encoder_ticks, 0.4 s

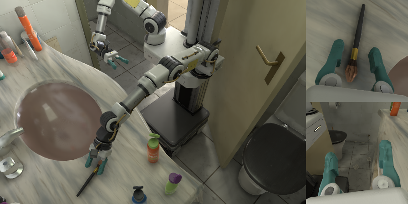R joints 73 54 52 122 -146 -72 -153, 353 -129 67, -8 99 -7, 97 10 24, 72. L joints 2 67 2 40 -24 31 -149, 763 236 38, 67 21 -71, 30 -95 0, 43. Torso joints 542. Camera 821 622 859, -42 -45 -79, -73 68 1
2879,2665,2640,3431,388,1228,312,72,2074,2810,2066,2505,1771,2403,357,43,542

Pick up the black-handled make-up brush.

2879,2665,2640,3431,388,1228,311,72,2072,2838,2059,2497,1766,2381,369,43,542
